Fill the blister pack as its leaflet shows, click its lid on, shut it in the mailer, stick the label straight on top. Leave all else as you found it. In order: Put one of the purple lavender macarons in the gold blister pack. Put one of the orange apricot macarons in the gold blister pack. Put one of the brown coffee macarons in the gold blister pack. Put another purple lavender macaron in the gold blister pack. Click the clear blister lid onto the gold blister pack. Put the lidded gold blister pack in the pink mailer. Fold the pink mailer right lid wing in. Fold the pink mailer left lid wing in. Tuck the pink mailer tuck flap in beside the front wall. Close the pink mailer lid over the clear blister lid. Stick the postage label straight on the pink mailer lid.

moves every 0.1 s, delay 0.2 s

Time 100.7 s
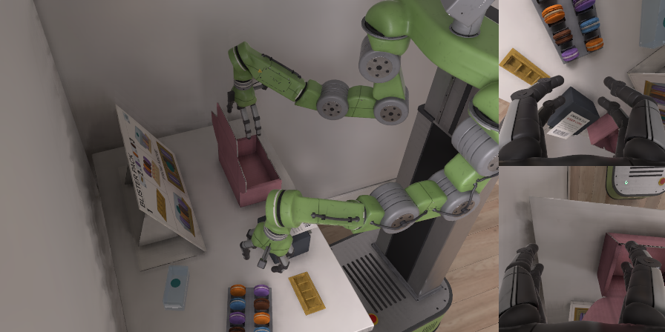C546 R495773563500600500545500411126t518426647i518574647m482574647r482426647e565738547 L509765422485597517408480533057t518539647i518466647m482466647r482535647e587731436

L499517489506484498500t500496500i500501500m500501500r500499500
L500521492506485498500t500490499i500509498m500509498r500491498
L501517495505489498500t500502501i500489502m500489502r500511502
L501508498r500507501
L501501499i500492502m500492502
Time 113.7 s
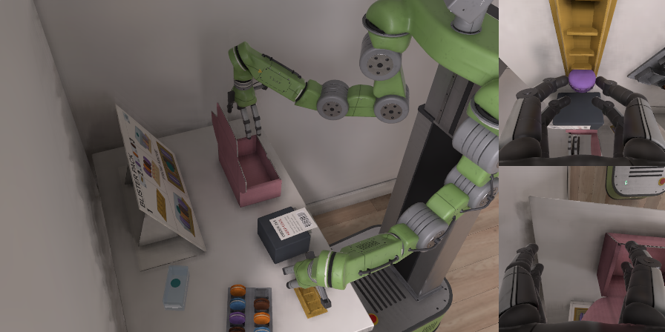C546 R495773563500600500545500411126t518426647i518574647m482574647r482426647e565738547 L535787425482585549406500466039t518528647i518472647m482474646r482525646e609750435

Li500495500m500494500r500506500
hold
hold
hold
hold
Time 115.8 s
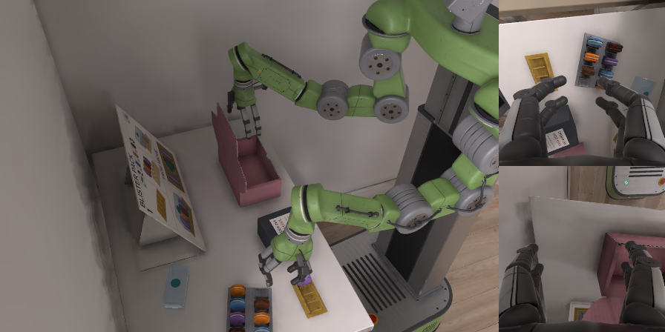C546 R495773563500600500545500411126t518426647i518574647m482574647r482426647e565738547 L518761406480597487404478484046t518531647i518469647m482469646r482531646e596734438

L487515478481503501500
L489520481482503501500
L493523486485502501500
L496524492488501501500
L499517496492501501500
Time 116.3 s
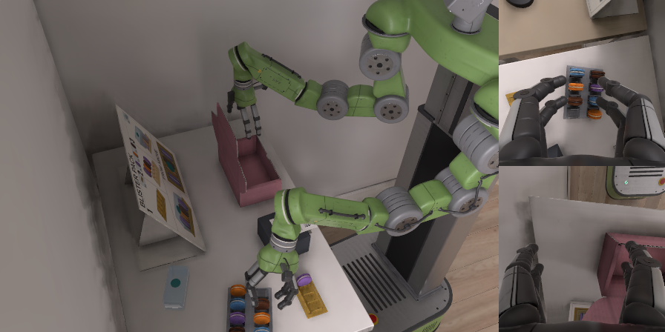C546 R495773563500600500545500411126t518426647i518574647m482574647r482426647e565738547 L510766394479588458403475496046t518531647i518469647m482469646r482531646e592740440

L501508499
L501502500499500500500
L501500500
hold
hold
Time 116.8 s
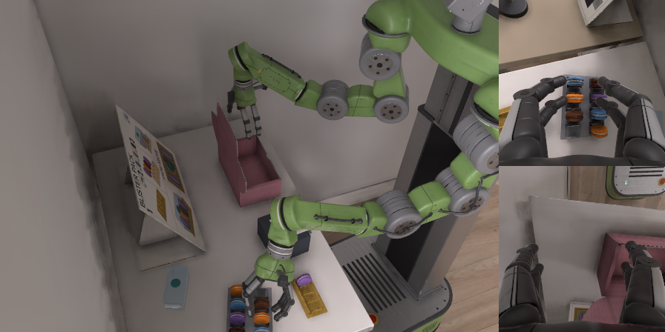C546 R495773563500600500545500411126t518426647i518574647m482574647r482426647e565738547 L509773391478583448403474501046t518531647i518469647m482469646r482531646e594745442

L502510499
L502520499501500501500
L502524500
L502520500
L502517500
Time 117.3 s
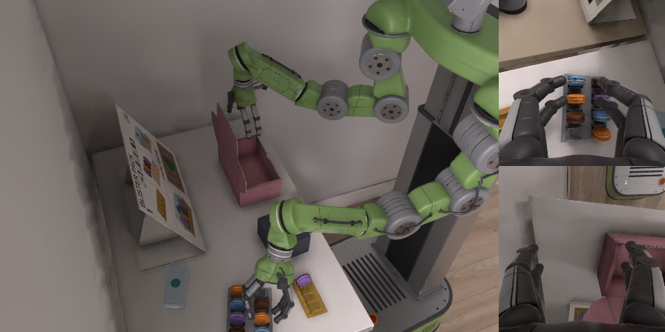C546 R495773563500600500545500411126t518426647i518574647m482574647r482426647e565738547 L509777391478583449403474500046t518531647i518469647m482469646r482531646e595747442

L501513500
L501511500
L501508500
hold
hold
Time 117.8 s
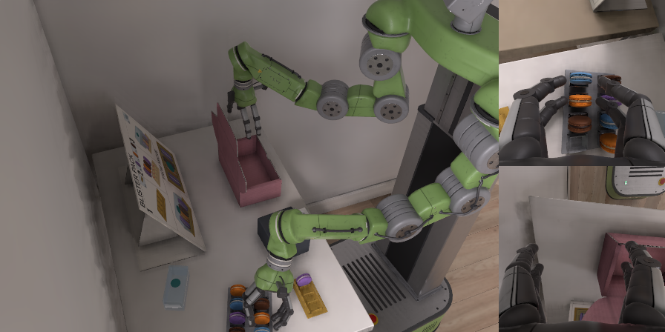C546 R495773563500600500545500411126t518426647i518574647m482574647r482426647e565738547 L509786391478583449403474500046t518531647i518469647m482469646r482531646e596750442

hold
Lt500495500i500505500m500505500r500495500
hold
L501500499
Lt500497499i500505499m500505499r500495499
Lt500494499i500509498m500509498r500491498
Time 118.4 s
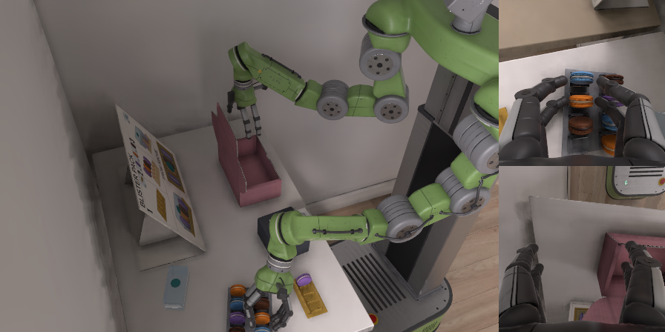C546 R495773563500600500545500411126t518426647i518574647m482574647r482426647e565738547 L509787391477583449403474500040t518528647i518472647m482472646r482528646e596750442

Lt500500501i500501500m500501500r500498500
Lt500501501i500498501
Lm500501501
hold
L501491500r500498500
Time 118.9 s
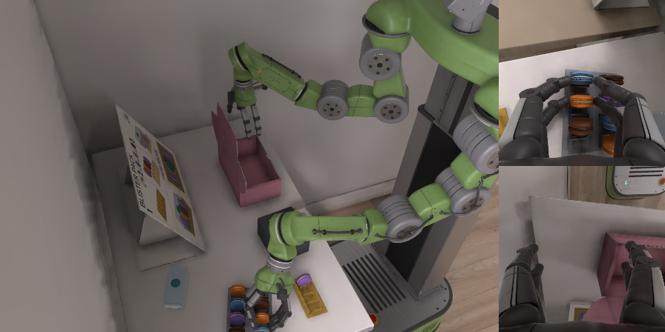C546 R495773563500600500545500411126t518426647i518574647m482574647r482426647e565738547 L509787391477583449403474500032t518525647i518477646m482473646r482527647e596750442

L501474500
L504459502500498499500m500503499r500497500
L508452504499496497500
L517454509499493495500
L526459514499491493500m500503499
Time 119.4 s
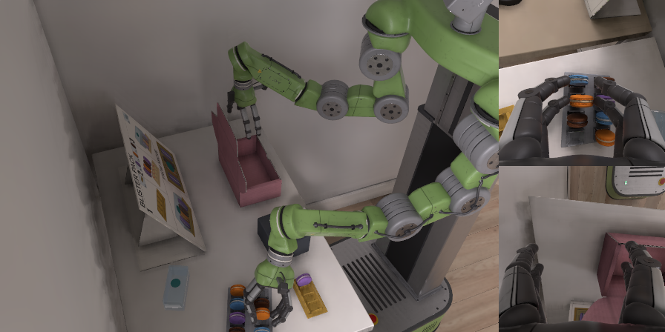C546 R495773563500600500545500411126t518426647i518574647m482574647r482426647e565738547 L509778391478583449403474500035t518526647i518475647m482473647r482527647e595747442

L535469518499489492500
L540478521500488491500r500496499
L543490522501488491500m500504499
L544502522503488491500
L539516518503488491500
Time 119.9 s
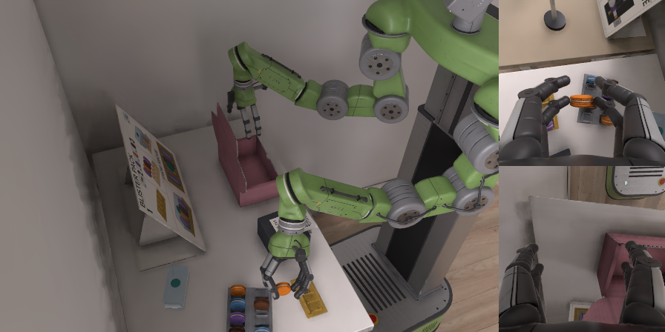C546 R495773563500600500545500411126t518426647i518574647m482574647r482426647e565738547 L523760398495584445402484485035t518526647i518475647m482473647r482527647e596738446

L528528512503490492500r500496499
L518533507503493493500
L511531504503496496500
L506522502501498498500
L504511500r500495499
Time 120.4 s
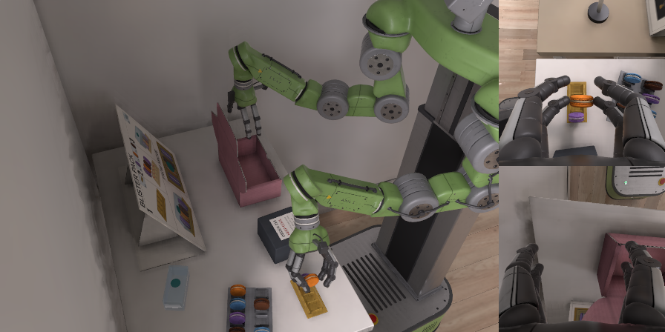C546 R495773563500600500545500411126t518426647i518574647m482574647r482426647e565738547 L540768407515585450405498468035t518526647i518475647m482473647r482527647e604737449

L502503500m500505499
hold
L501500500
hold
hold
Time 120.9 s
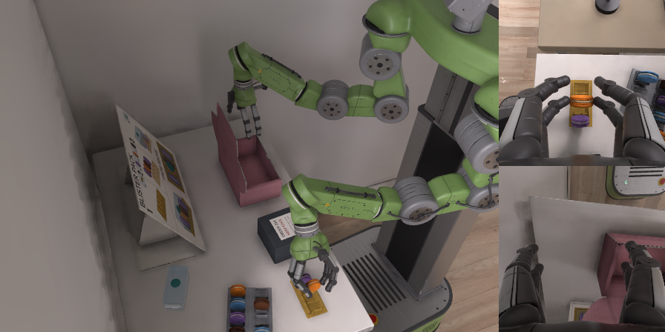C546 R495773563500600500545500411126t518426647i518574647m482574647r482426647e565738547 L541774407517585451406500467035t518526647i518475647m482473647r482527647e605740449

hold
L501510499501499500500
L501519499r500495499
L501522499m500506499r500495498
L501519499r500494498
L501515500
L502511500
